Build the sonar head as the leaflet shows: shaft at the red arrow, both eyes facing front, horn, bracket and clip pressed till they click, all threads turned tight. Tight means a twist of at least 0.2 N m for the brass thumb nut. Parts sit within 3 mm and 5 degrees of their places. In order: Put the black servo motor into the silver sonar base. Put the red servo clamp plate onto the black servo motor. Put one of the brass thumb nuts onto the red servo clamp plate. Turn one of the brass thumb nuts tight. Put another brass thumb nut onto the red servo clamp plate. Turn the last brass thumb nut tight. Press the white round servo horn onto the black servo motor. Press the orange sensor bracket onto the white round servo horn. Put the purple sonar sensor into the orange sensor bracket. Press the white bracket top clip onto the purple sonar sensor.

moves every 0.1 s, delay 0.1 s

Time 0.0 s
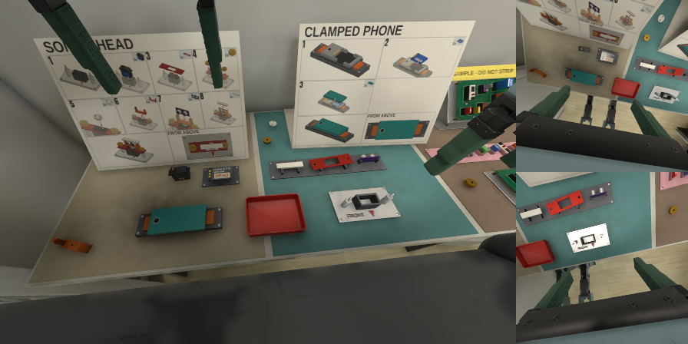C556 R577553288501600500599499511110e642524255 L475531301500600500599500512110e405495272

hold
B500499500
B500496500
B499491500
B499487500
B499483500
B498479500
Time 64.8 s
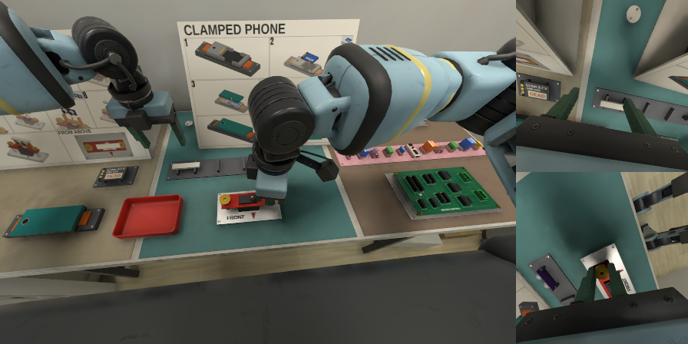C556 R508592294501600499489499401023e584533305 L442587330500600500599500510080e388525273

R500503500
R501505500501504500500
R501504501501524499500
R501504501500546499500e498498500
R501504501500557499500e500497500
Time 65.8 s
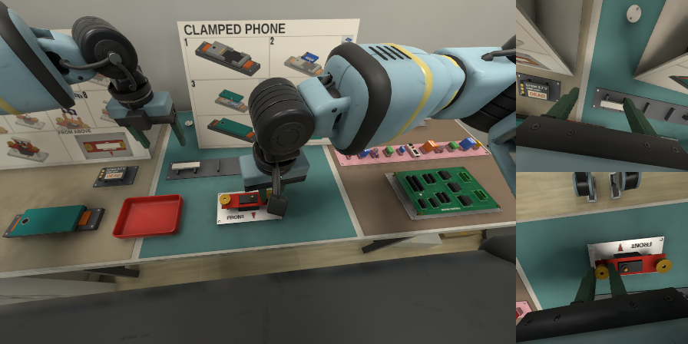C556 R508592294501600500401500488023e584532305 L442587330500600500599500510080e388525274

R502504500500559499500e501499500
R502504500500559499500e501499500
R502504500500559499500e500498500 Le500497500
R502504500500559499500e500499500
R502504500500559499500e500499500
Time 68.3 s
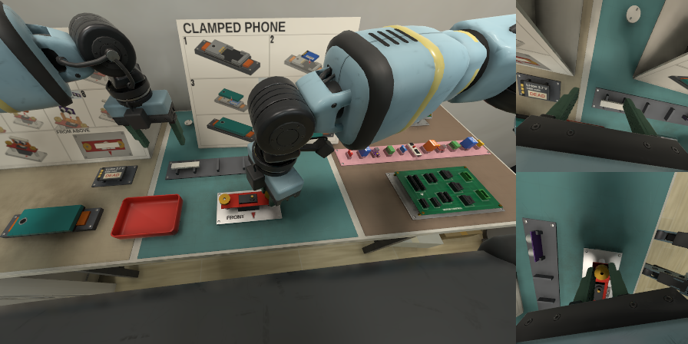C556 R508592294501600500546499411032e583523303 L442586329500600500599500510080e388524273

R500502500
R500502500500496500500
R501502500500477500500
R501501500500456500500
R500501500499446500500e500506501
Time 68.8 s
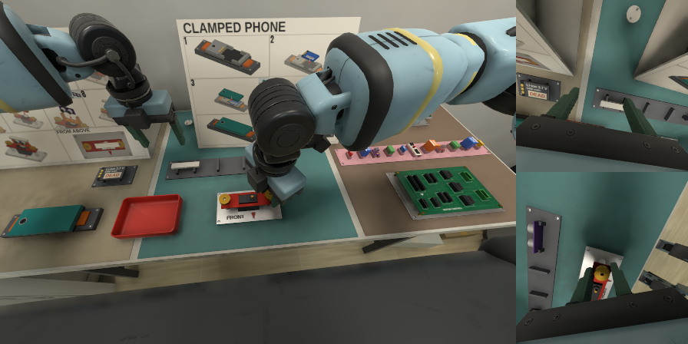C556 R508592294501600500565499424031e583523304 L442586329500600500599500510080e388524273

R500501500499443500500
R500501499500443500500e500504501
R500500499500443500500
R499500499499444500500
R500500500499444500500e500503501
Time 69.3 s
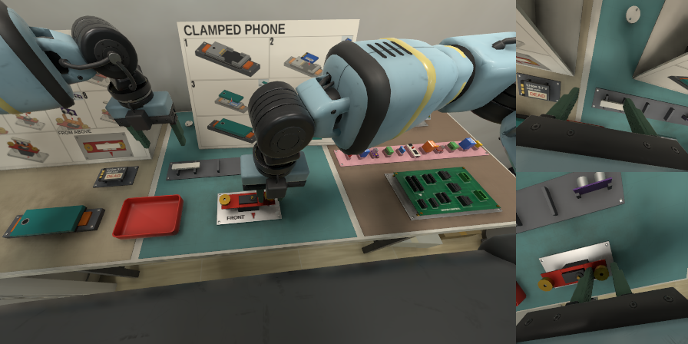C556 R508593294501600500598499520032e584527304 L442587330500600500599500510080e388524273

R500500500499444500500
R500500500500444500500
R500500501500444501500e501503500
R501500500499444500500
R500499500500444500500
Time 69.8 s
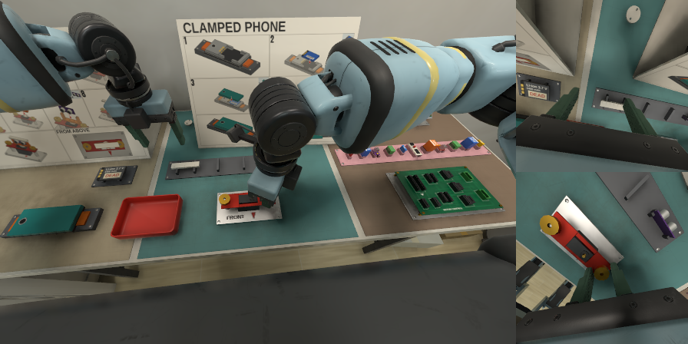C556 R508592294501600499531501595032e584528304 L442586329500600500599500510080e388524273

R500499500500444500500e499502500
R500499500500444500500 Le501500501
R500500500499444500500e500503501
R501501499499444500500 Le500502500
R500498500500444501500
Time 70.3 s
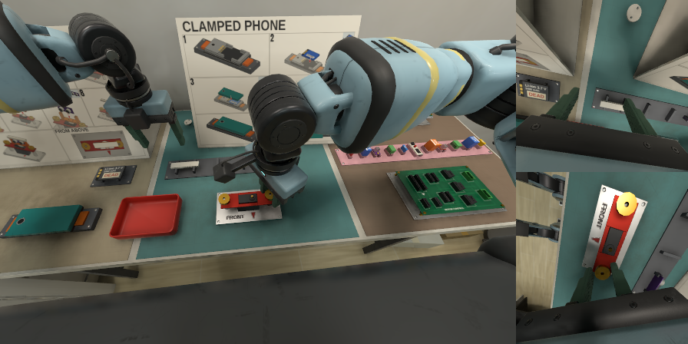C556 R508590293501600499432502574032e584529304 L442585329500600500599500510080e388523273

R500499500500444501500
R501501500499444500500e500502500
R500500501500444500500
R500499500500444501500
R500500499500444500500
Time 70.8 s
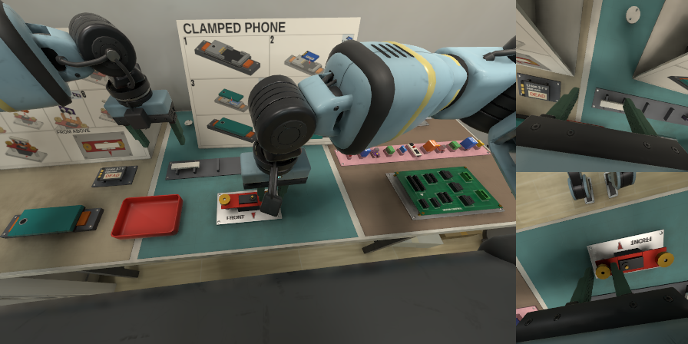C556 R508592294501600499403501477032e584532304 L442586329500600500599500510080e388523273

R500499500500444500500e499500500
R500500500499444500500 Le500504501
R500500501499448501469
R500500500500467500500
R500499500501488500500
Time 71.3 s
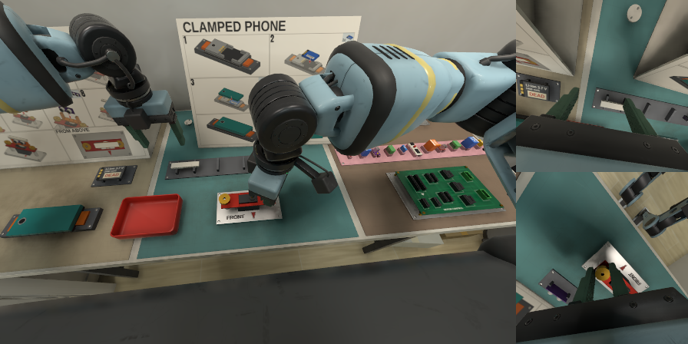C556 R508591293501600499466499406023e584534304 L442586329500600500599500510080e388524273

hold
R500499500500504500500
R500499500500524500500e501496500
R500499500500545500500
R501499501500554500500e501496499
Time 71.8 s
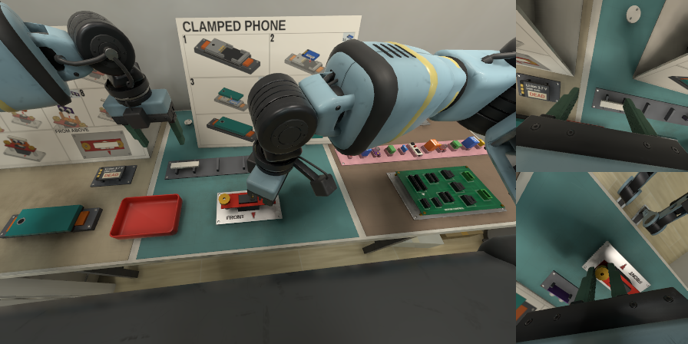C556 R508590293501600499448500415023e584533304 L442585329500600500599500510080e388524273

R501499501501556500500
R501499501501557499500e500496500
R501499501500557499500
R501499501500556499500e499493499
R502499501501556499500
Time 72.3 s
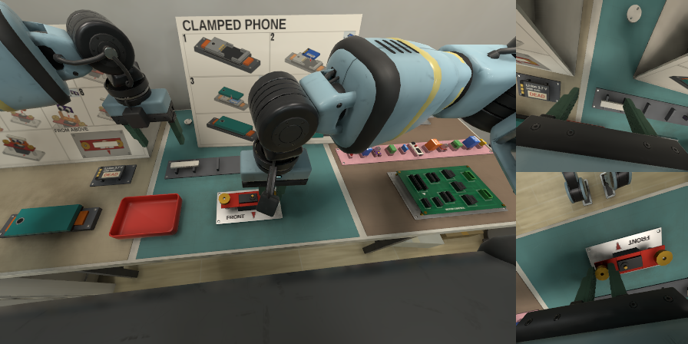C556 R508590293500600499400500504023e584532304 L442585329500600500599500510080e388524273

R502499501501556499500
R502499501500557499500e501497500
R503499501500557499500
R503499501500556498500e500494499
R503499501500556498500
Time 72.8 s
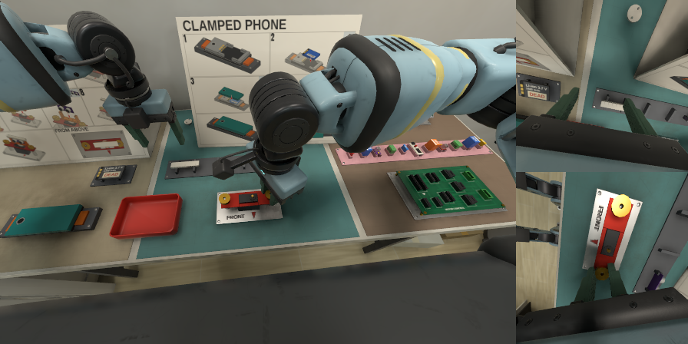C556 R508591293500600499454501589023e585530304 L442586329500600500599500510080e388524273

R503499500500556499500e499492499
R503499500500556499500
R503499500500557499500
R503499499500556499500e500494500
R503499499500556499500
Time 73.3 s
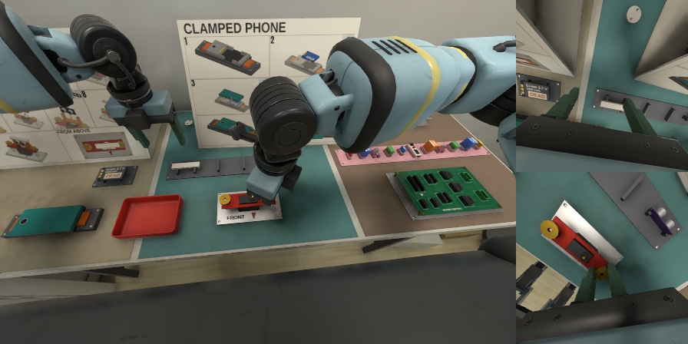C556 R508592294500600500555500583023e584528304 L442587329500600500599500510080e388524273

R503499499499556499500
R503499499499556499500e500494499
R502499499499557499500
R502499498500556499500e499492499
R502499498500556499500
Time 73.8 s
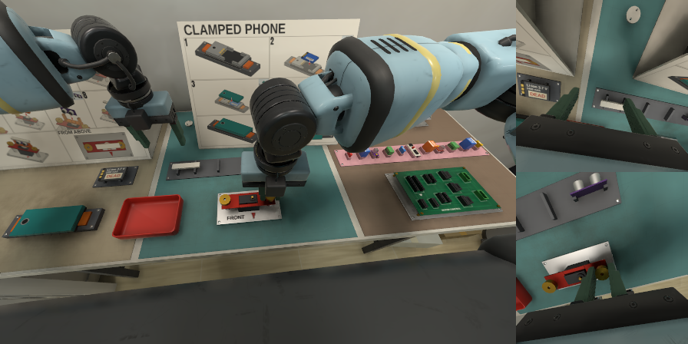C556 R508592294500600500600500493023e584526304 L442587330500600500599500510080e388524273

R501499498499556499500e499493499
R501499498499556499500
R501499499500552499500
R500499499500533499500e497493499
R500499499
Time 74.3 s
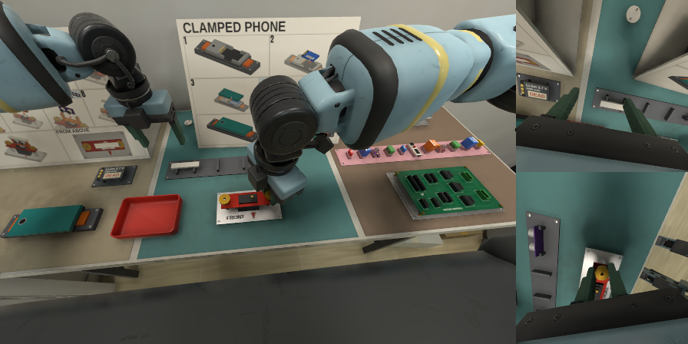C556 R508591294500600500549500413023e584522303 L442586329500600500599500510080e388524273

hold
R500499499500500500500
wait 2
R500499499500500500510
R500499499500500500509
hold
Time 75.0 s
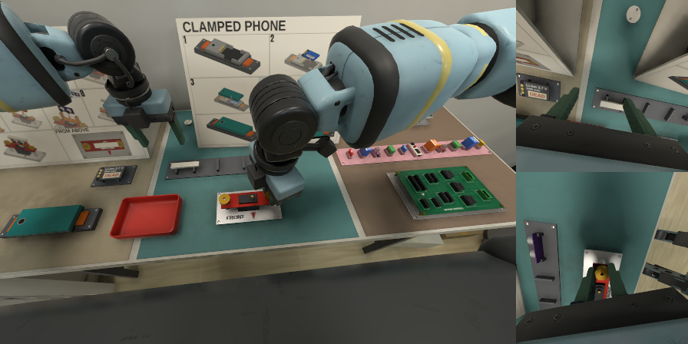C556 R508591294501600500545500410023e583521303 L442586329500600500599500510080e388524273

hold
R500500501500496500500
R500500501499476500500
R500500500499455500500
R500501499500446500500e501504501
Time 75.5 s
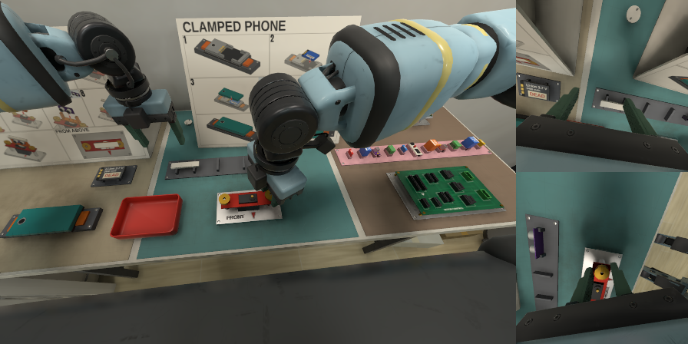C556 R508591294501600500558499418032e583521303 L442586329500600500599500510080e388524273

R500500500500445500500
R500500500500444500500
R500500500499444500500e501506501
R500500500499444500500
R500500500500444501500e500503500
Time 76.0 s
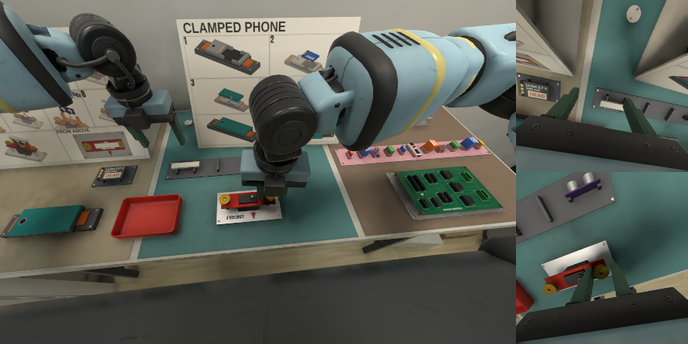C556 R508591294501600499600499508032e584525304 L442586329500600500599500510080e388524273

R500500500500444501500
R501500500500444500500
R501501500500444500500
R500500500500444500500e500502501
R500500500500444500500
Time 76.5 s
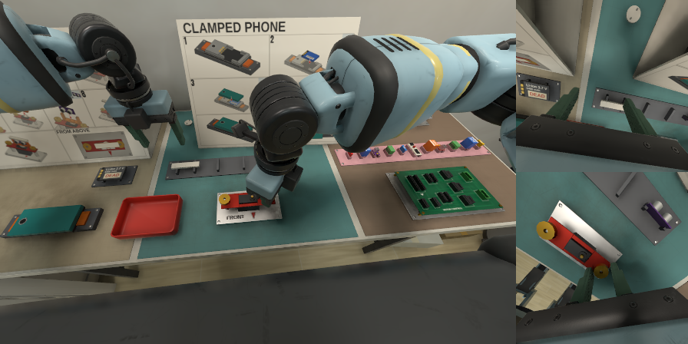C556 R508591294500600499541500591032e584528304 L442586329500600500599500510080e388524273

R500500500500444500500
R500499500500444500500e499501500
R500500500499444500500
R500500500499444500500
R500502500500444500500e501506501
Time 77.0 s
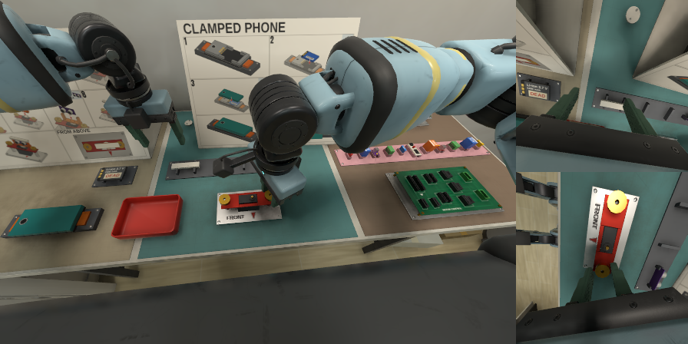C556 R508591294501600499442501581032e584530304 L442586330500600500599500510080e388524273

R500500501500444501500
R500499500500444500500e499500500
R500499500500444500500
R500501500500444500500
R500501500499444500500e501505501
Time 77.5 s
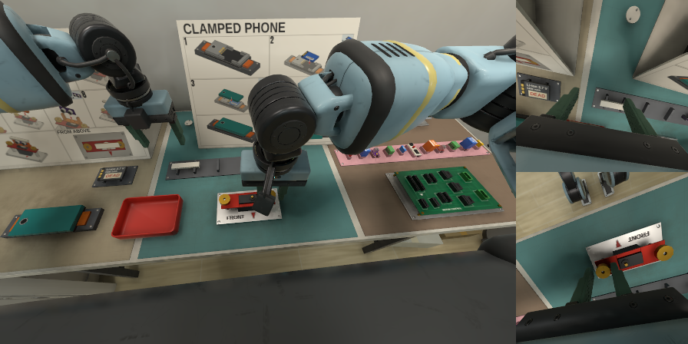C556 R508591294501600500401501488032e584532305 L442586330500600500599500510080e388524273

R500500500499444501500
R500499500499444501500e501501499
R500499500500448500469
R500501500500468500500
hold
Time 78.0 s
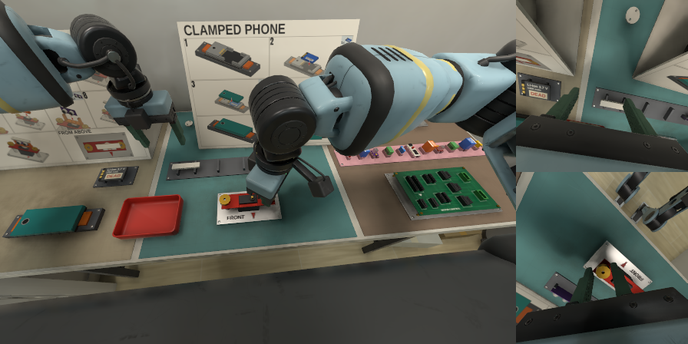C556 R508592294501600500459500409029e584534305 L442587330500600501599500510080e388525273

hold
R500501500500504500500
R500501500500523500500
R500501501501545500500e499496500
R500501501501555500500
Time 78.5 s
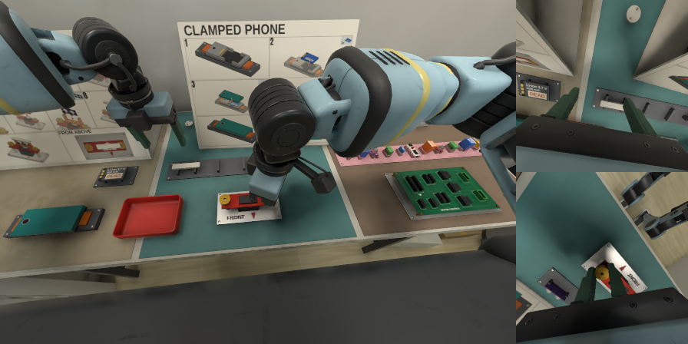C556 R508592294501600499456500410023e584535305 L442587330500600500599500510080e388525274

R500501501501557500500
R501501501501557499500e500497500
R501501501501557499500
R501501502501557499500e501496500
R502501502500557499500
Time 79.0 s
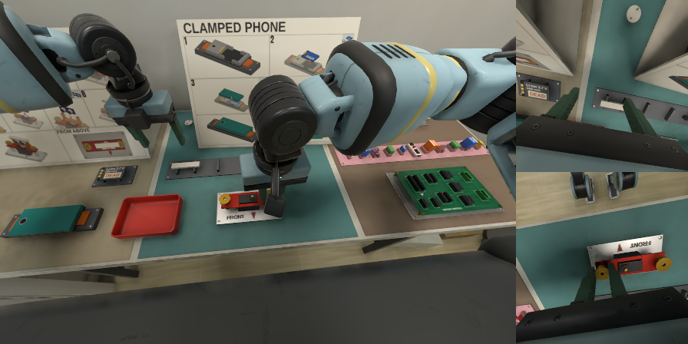C556 R508591293500600499400500493023e584532305 L442586329500600500599500510080e388524273

R502501502500557499500e499493499
R502501502500558499500
R503501501500558498500
R503501501500558498500
R503501501500557498500e500496500
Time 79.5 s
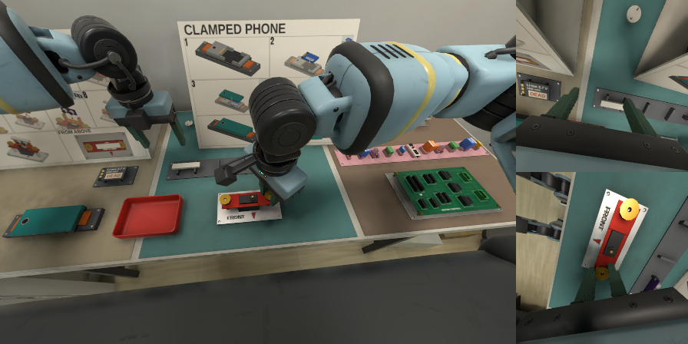C556 R508592294500600499445501583023e584531305 L442587330500600500599500510080e388525273

R503501501500557499500
R503500500500558499500e499492499
R504500500500557499500
R503500499500557499500
R503500499499557499500e500496500
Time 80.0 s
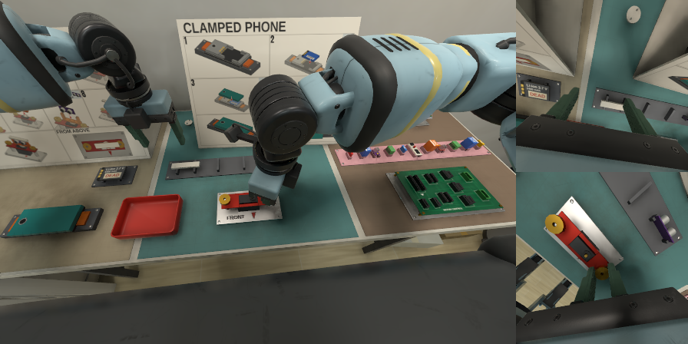C556 R508591294500600500545500589023e584528304 L442586329500600500599500510080e388524273

R503500499499557499500
R503500498499557499500e500495499
R502500498499557499500
R502500498499557499500e497494499
R502500498499557499500
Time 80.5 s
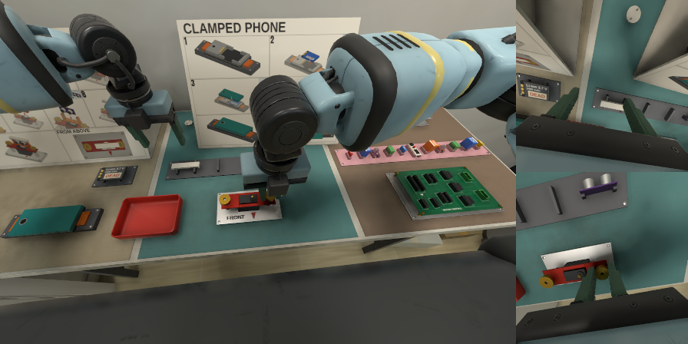C556 R508592294500600500600500504023e584526304 L442586329500600500599500510080e388524273

R501500498500557499500e497492499
R501500498500557499500
R501500498499553499500
R500500499499533500500
R500500499500512500500
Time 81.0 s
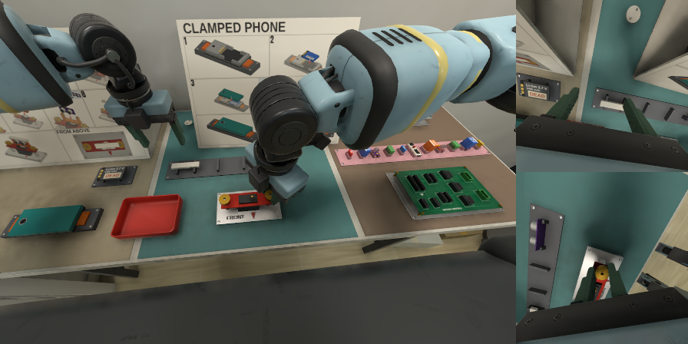C556 R508591294501600500555500416023e584523303 L442586329500600500599500510080e388524273

hold
hold
R500500499500500500510
R500500499500500500509
hold
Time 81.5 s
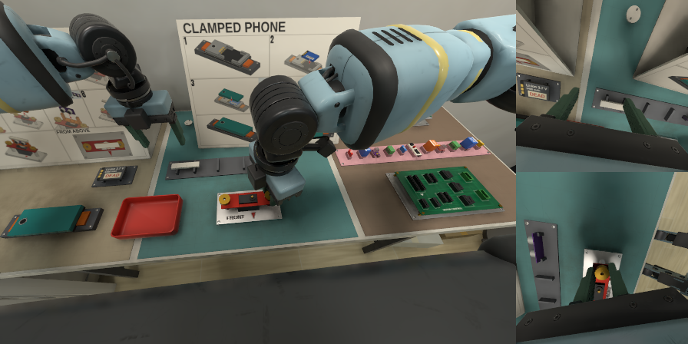C556 R508591294501600500545500411032e584523303 L442586329500600500599500510080e388524273

hold
R500500500500497500500
R500500500500477500500e498501500
R500500500499456500500
R500500500499446500500e501505501
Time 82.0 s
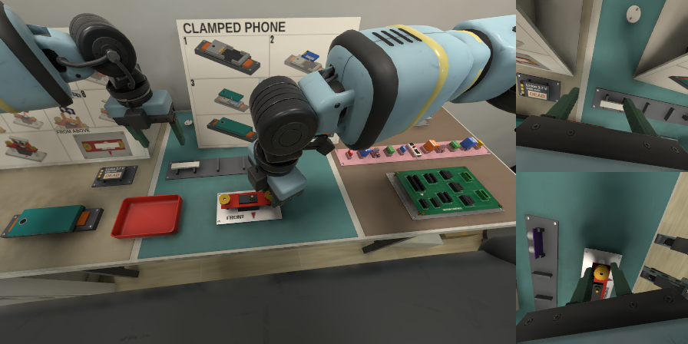C556 R508591294501600500558500418032e583523303 L442586329500600500599500510080e388524273

R500500500500444500500
R500500500500444500500e500505501
R500501500499444500500
R500500501500444501500e501503500 Le500501500
R500500500500444501500
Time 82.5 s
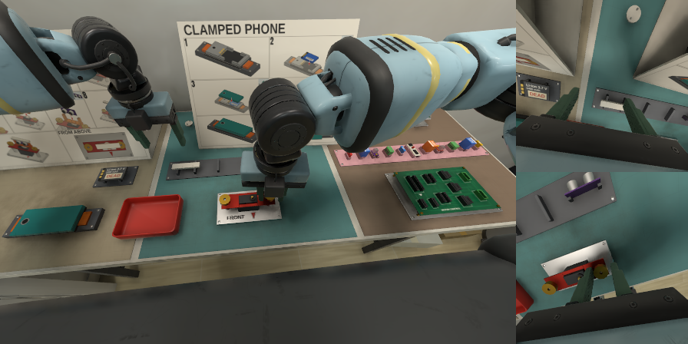C556 R508592294501600499600499509032e584527304 L442587330500600500599500510080e388525273

R500500500500444500500
R500500500500445500500e499502501
R500500500500444500500
R500500500500444500500
R500500500499444500500
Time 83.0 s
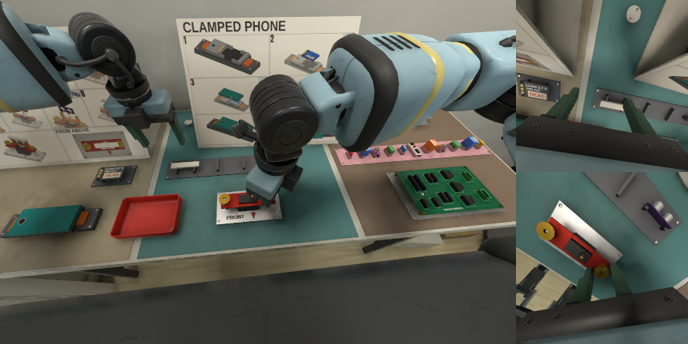C556 R508591293501600499541500591032e584527304 L442586329500600500599500510080e388524273

R501500500499444500500e499502500
R500500500500444500500
R500500500500444500500
R500501500500444500500e500505501
R500500500500444501500
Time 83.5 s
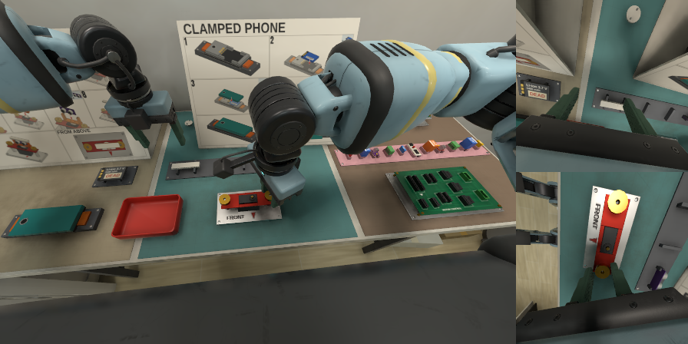C556 R508592294501600499441502581032e584531304 L442587329500600500599500510080e388524273

R500500500499444500500e500501500
R500499500500444500500
R500501500500445501500
R501502500499445500500
R500499500500444500500e499500500
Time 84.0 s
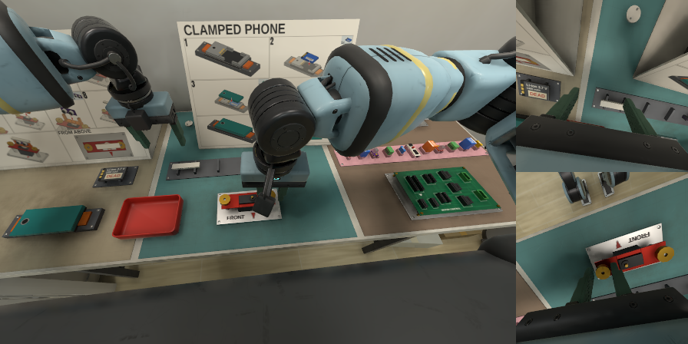C556 R508592294501600499401501488032e584533305 L442587330500600500599500510080e388524273

R500499500500444501500
R500500500500444501500
R500501500500448500469
R500500500500468500500
R500500500500488500500
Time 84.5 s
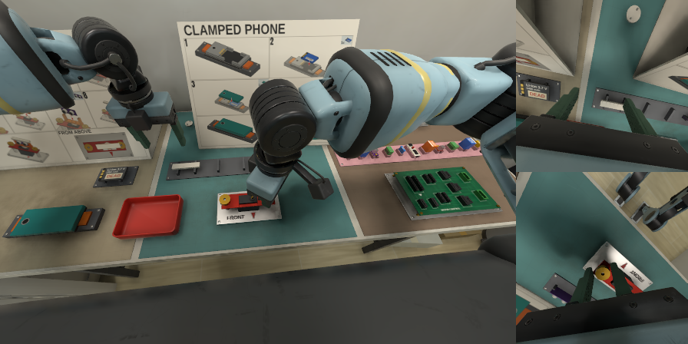C556 R508593294501600500459500409029e584535305 L442587330500600500599500510080e388524273

hold
R500500501500504500500e499495500
R500500500500524500500
R500500500500545500500
R500500501500555500500
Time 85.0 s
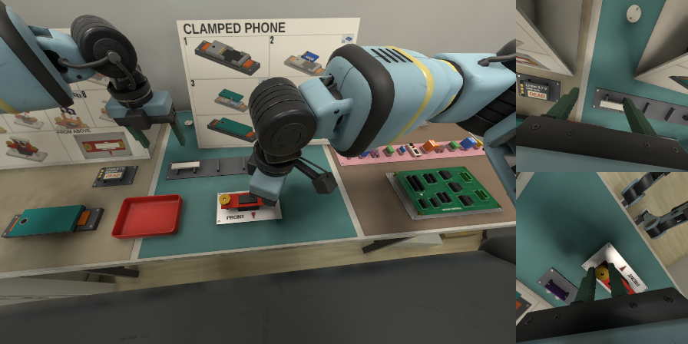C556 R508592294501600500456500410023e584534305 L442587329500600500599500510080e388524273

R500500501500556499500e499494500
R501500501500556499500
R501500502501557499500
R501500502501557499500
R502500502501557499500e500494499
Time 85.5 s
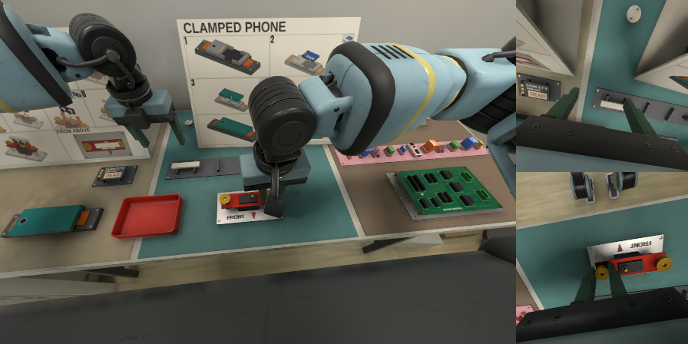C556 R508592293501600499400501493023e584532305 L442586329500600500599500510080e388524273

R502500502501556499500
R502500502500556499500
R503500501500556499500e500495500
R503500501500557498500
R503500501500556498500
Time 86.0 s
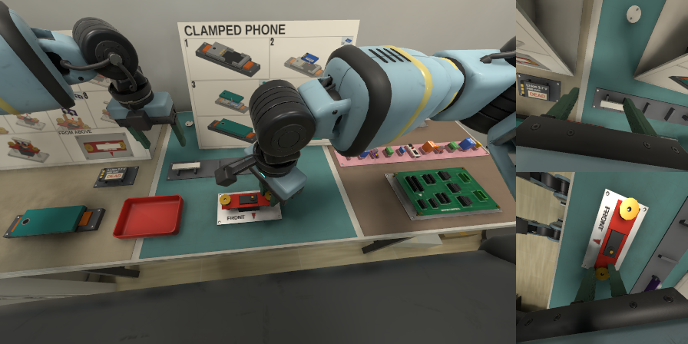C556 R508592293499600499445501584023e584530304 L442586329500600500599500510080e388524273

R503500501500556498500
R503500500500557499500e500494499
R504500500500557499500
R503500499500556499500e499493499
R503500499500556498500
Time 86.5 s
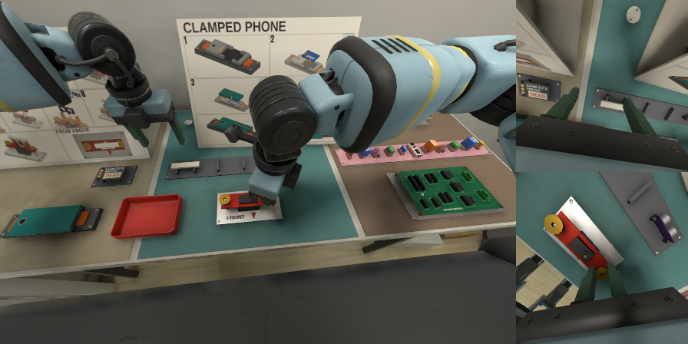C556 R508592294499600500546501589023e584528304 L442586329500600500599500510080e388524273

R503500499499556499500
R503499498499557499500e500495499
R502499498500556499500
R502500498500556499500e498493499
R502499498499556499500
